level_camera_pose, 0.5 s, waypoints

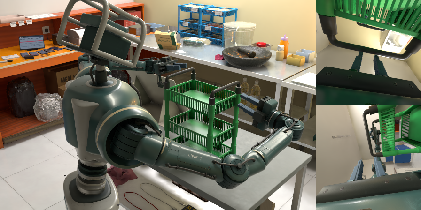R 304 516 1214, -66 -20 72, -12 98 15, 32. L 97 477 1519, 67 -21 -72, 73 0 68, 32. Base. Camera 1726, -1 40 92, 100 1 0
R576629554434480572488598515032 L524619630567479428573500568032 B500500500

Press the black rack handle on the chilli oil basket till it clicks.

L524621630
